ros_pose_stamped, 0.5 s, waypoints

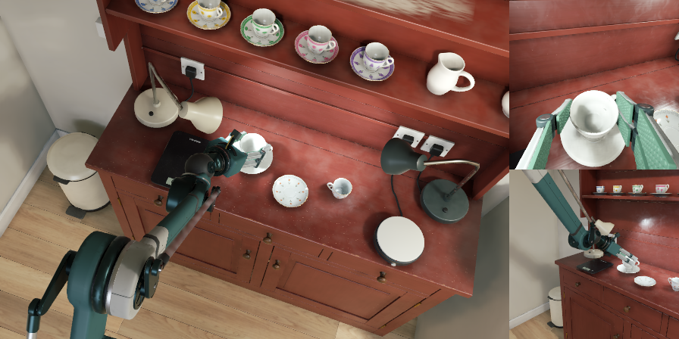R 784 -788 89, 33 -75 -57, -92 -40 0, 84. Camera 69 -314 1475, 40 -28 -88, -45 -89 8
pose: {position: {x: 0.7843, y: -0.7878, z: 0.0885}, orientation: {x: 0.742, y: -0.486, z: 0.386, w: 0.254}}
gripper: {position: 0.0842}

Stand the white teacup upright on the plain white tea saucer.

pose: {position: {x: 0.7833, y: -0.7882, z: 0.0726}, orientation: {x: 0.738, y: -0.492, z: 0.384, w: 0.257}}
gripper: {position: 0.0758}
